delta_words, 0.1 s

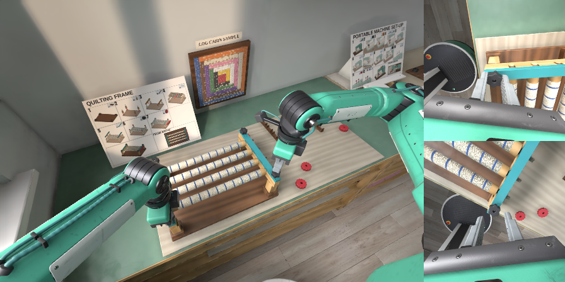R 182 506 351, -2 100 0, 48 1 87, 38. L -152 555 214, 0 100 0, -13 0 99, 26. Base. Camera 709, -4 75 67, 100 5 0

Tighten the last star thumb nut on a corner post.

R down 7 cw 18 tipright 1 L right 0 tipaway 0 close 26 B500500500
